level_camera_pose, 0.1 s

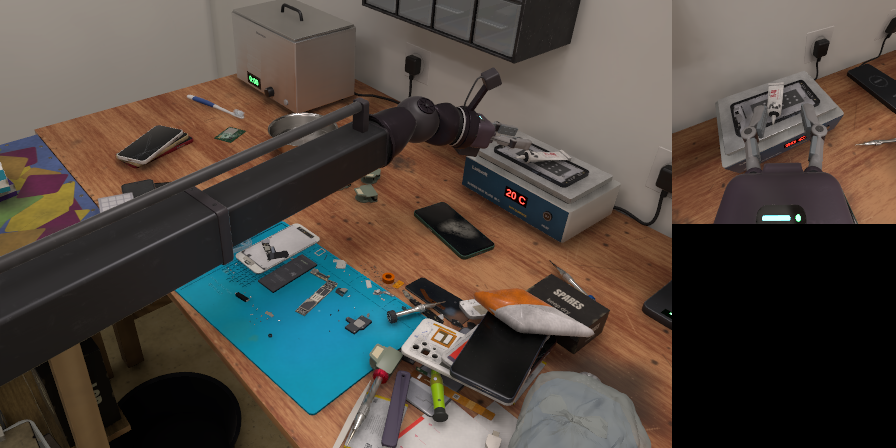R 312 502 934, 93 28 24, 25 0 -97, 38. Camera 661, 0 59 81, 100 -1 0
R578626483593528524525500403038

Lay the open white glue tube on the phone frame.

R569622477595521524525500403038
